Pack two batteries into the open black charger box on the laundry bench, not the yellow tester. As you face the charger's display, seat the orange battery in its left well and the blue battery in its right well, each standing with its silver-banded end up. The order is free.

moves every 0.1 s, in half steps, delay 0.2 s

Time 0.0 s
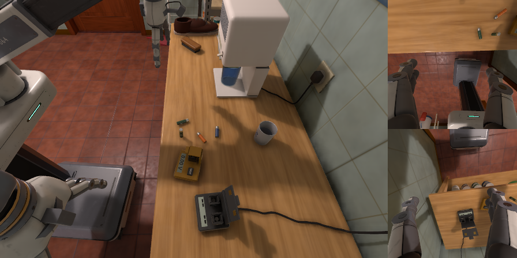C556 R452589258500600500506500600126t500425646i512574647m488574647e429538263 L474587390501600501494501400126t500575645i512426647m488426647e451536386

R498498500 L498498500
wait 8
R494496500 L500498498500502500500t500499500i500501500m500501500
R478488497500502496500 L510510490500514502500t500491500i500509500m500509500
R456478493498504490500 L522522481500528502500t500488500i500512500m500512500
R428466488496506484500 L527526477500544500500t500489500i500511500m500511500
R408458486495508478500 L525524479500556496500t500491500i500511500m500511500
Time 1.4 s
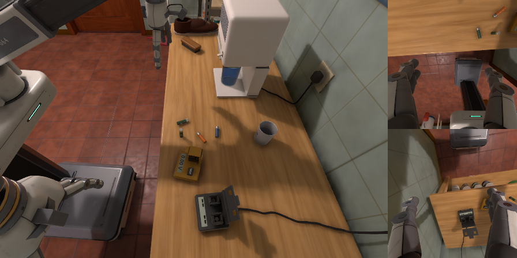C556 R449588258502600500507500600126t500425646i512574647m488574647e427538263 L476588388500600501487501401122t500570646i512431647m488431647e452537385

R406458488495508478500 L521522479502564496500t500493500i500511500m500511500
R418462490495508480500 L520522481502566494500t500494500i500511500m500511500
R440472494496506484500 L520520483502564494500t500494500i500511500m500511500
R458480497496504490500 L520520483504564494500t500494500i500511497m500511497
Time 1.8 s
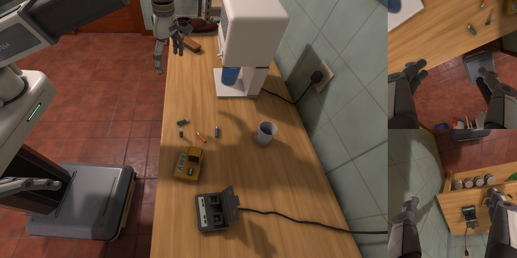C556 R432580256516599496513502599126t500425646i512574647m488574647e404534264 L481594384502600501449502414096t500558646i512445647m488445647e456541381

R478488499498502496500 L520520483504564496500t500493499i500511493m500511493
L520520483504566496500t500492499i500512487m500512487
R498498500500500500500 L520518483504566496500t500491497i500512486m500512486
L518518484506564496500t500491494i500511490m500511490
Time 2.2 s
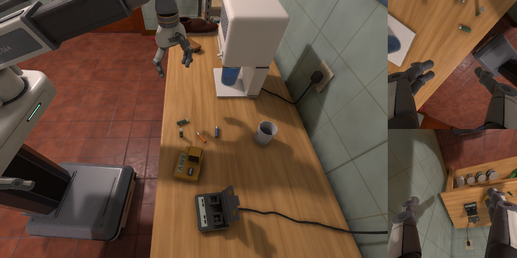C556 R425577255523597494516503599126t500425646i512574647m488574647e392533265 L486599380506600502416506446074t500551646i512460642m488460643e458546377

R498498500 L518520484506564496500t500491491i500511495m500511495
L520520483506564496500t500489488i500509499m500509499
L520520483508564494500t500489489i500505500m500505500
L520520483508564496500t500491493i500503500m500503500
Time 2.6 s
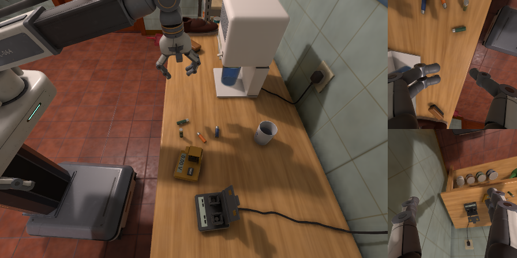C556 R425577255523597493515503599126t500425646i512574647m488574647e392533265 L490603377509600503401510491049t500539638i512473631m488473631e460549374

L518520482508566496500t500493497
L520518481508566496500t500494500
L520518483510564496500t500495500
L520520485510564496500t500495500
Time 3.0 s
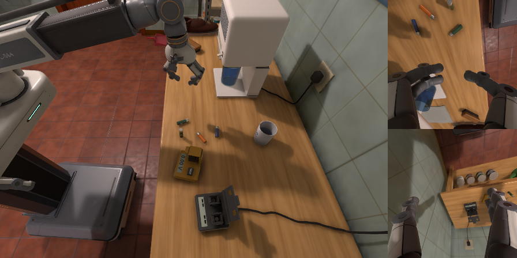C556 R425577255523597493515503599126t500425646i512574647m488574647e392533265 L495608373514599503408512537033t500528629i512477631m488477631e462554371

L520520483510564496500t500494498i500502499m500502499
L520520483512564496500t500500499i500501500m500501500
L520520483512564498500t500501500
L518520484512564498500t500502501
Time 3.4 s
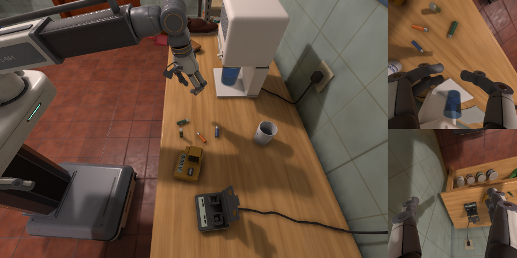C556 R425577255523597493515503599126t500425646i512574647m488574647e392533265 L500613370519598504439509579026t500521628i512478630m488478630e464559367

L518520484514564496500
L518520484514564496500
L520520483514562496500
L520520483514562498500
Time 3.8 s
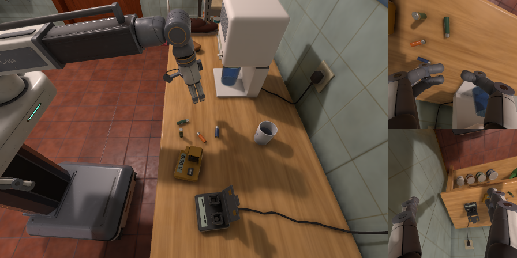C556 R425577255523597493515503599126t500425646i512574647m488574647e392533265 L505618366522597504481500598028t500523629i512478630m488478630e466563364

L518520484516564498500
L520520483516564496500
L518522486516562496500
L518522486516562496500
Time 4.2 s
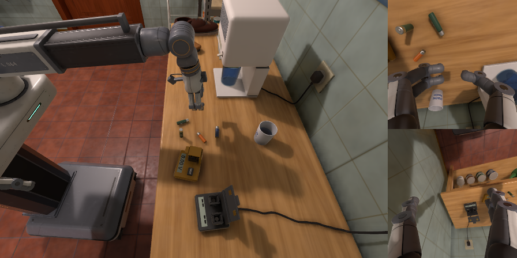C556 R425577255523597493515503599126t500425646i512574647m488574647e392533265 L509622363525597504521491597028t500523629i512478630m488478630e468567362

L518520484518564498500
L520520483518564498500
L520522483520562495500
L518522486520562495500
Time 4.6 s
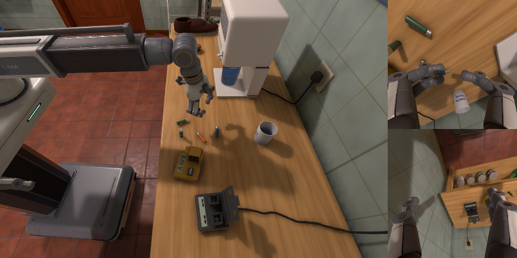C556 R425577255523597493515503599126t500425646i512574647m488574647e392533265 L514628359529596504565477573028t500523629i512478630m488478630e470572359

L518522484520562497500
L520526483520560497500
L523534479518556498500
L527540477516550500500
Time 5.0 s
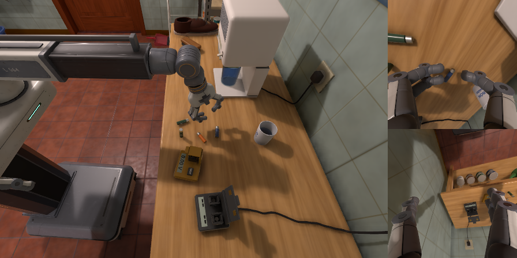C556 R425577255523597493515503599126t500425646i512574647m488574647e392533265 L518632356532595504586469539028t500523629i512478630m488478630e472576356

L525538479510532504500
L518528486
R498498500 L508514494500502502500
L502504498
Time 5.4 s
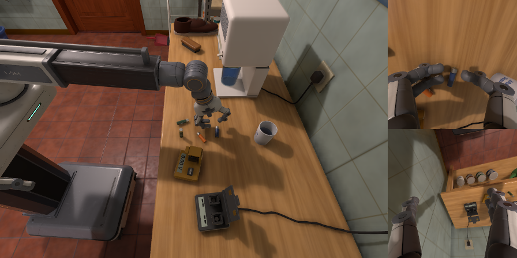C556 R425577255523597494515503599126t500425646i512574647m488574647e392533265 L523641352532595503594467509028t500523629i512478630m488478630e477583353

hold
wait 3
R496496500 L498496502
L496494502
hold
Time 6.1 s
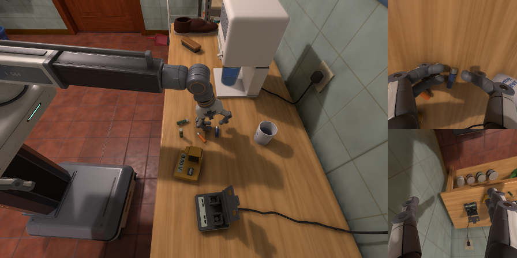C556 R425577255523597494515503599126t500425646i512574647m488574647e392533265 L524642351532595503594468509028t500523629i512478630m488478630e479585352

R498496502
hold
hold
L502502492
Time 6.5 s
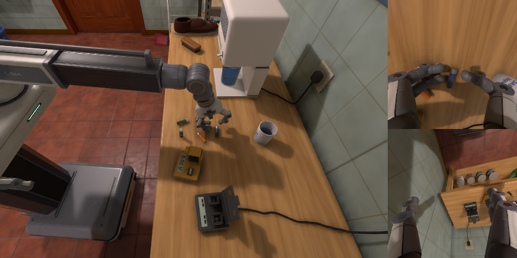C556 R425577255523597494515503599126t500425646i512574647m488574647e392533265 L524642352532595503594468509028t500523629i512478630m488478630e479585352

L506506486t500499500
L510510486t500497499i500502499m500502499
L508512490t500497500i500502500m500502500
L506510494
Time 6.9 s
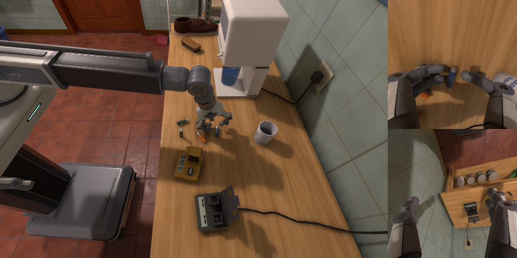C556 R425577255523597494515503599126t500425646i512574647m488574647e392532265 L525643350532595503594468509027t500523629i512478630m488478630e480586351

L502508496t500498501i500503501m500503501
L500504498t500497500i500505500m500505500
L498502500t500497500
R498498500 L500504500t500496500i500505500m500505500
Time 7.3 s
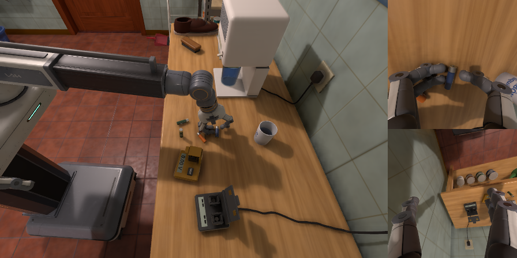C556 R425576255523597494515503599126t500425646i512574647m488574647e392532265 L526645349532595503594468509020t500519630i512482631m488482631e481588350

Li500505500m500505500
Lt500497500
Lt500497500i500505500m500505500
Lt500496500i500505500m500505500
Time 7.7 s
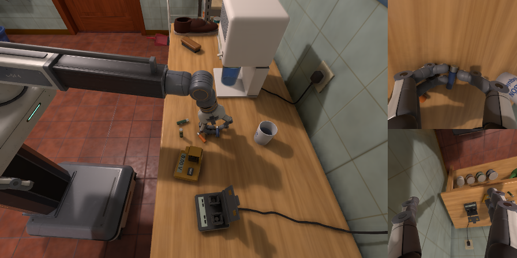C556 R425577255523597494515503599126t500425646i512574647m488574647e392532265 L526645348532595503594468509012t500516630i512487630m488487630e481588350

hold
Lt500500499i500500499m500500499
L498500502t500498498i500501499m500501499
L498498502t500495496i500503498m500502498
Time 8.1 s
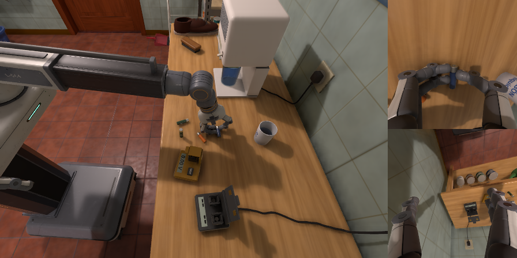C556 R425576255523597494515503599126t500425646i512574647m488574647e392532265 L526646348532595503594468509007t500514631i512490631m488490631e481588350

Lm500503499
hold
Lt500494497i500504498m500504498
hold
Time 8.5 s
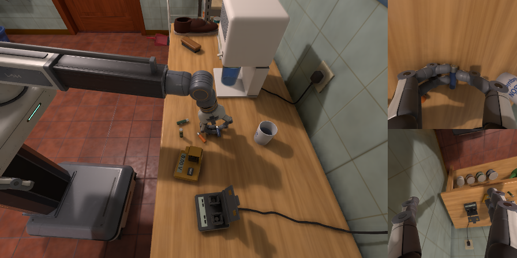C556 R425577255523597494515503599126t500425646i512574647m488574647e392532265 L526646349532595503594468509008t500514630i512490630m488490630e481588350

hold
L490496510500500504500
L479494523498498508500
L469492535498494512500
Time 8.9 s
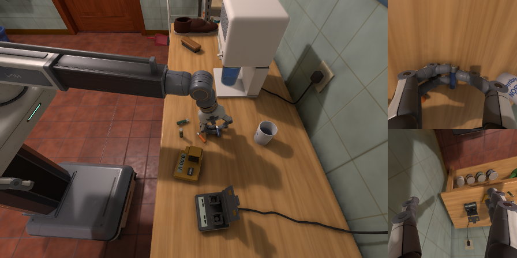C556 R425577255523597494515503599126t500425646i512574647m488574647e392532265 L526646349532595503594468509007t500514630i512490630m488490630e481588350

L461494543496490518500
L459494549497488522500
L459494549497488522500
L461496547497490522500
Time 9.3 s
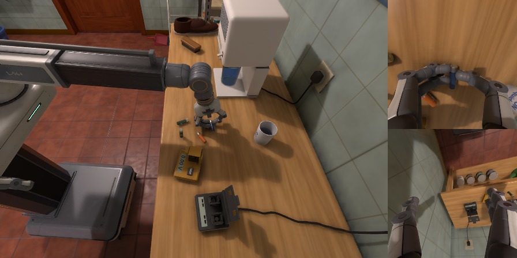C556 R425577255523597494515503599126t500425646i512574647m488574647e392532265 L519645356521598502597479515008t500514630i512490630m488489630e481586355

L463496541497490520500
L469496535496492518500
L473498529498494514500
L481500523498496510500
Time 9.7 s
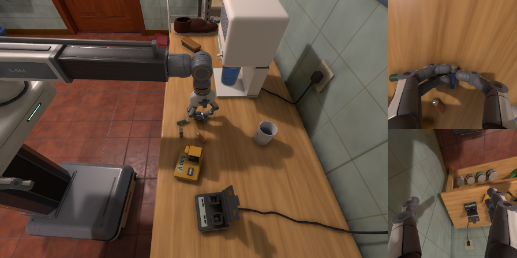C556 R425577255523597494515503599126t500425646i512574647m488574647e392532265 L511645365506600501597494522008t500514630i512490630m488489630e482585364

L486500514t500496498i500503499m500503499
L492500506t500499499i500501499m500501499
Lt500501500i500499500m500499500
Lt500502500i500498500m500498500
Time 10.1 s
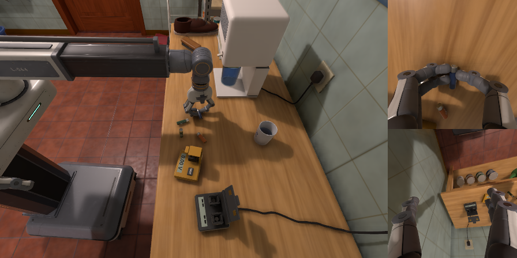C556 R425577255523597493515503599126t500425646i512574647m488574647e392532265 L507645370500600500597500525008t500514630i512489630m488489631e481585369

Lt500504500i500496500m500496500
Lt500505500i500493500m500493500
hold
Lt500502500
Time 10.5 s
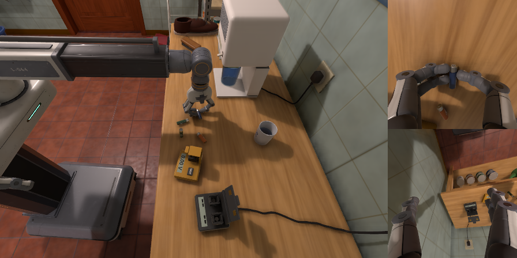C556 R425577255523597493515503599126t500425646i512574647m488574647e392532265 L507646370500600500597500525014t500518630i512486630m488486630e482585369

hold
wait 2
L500500502
L500504502
L500510502
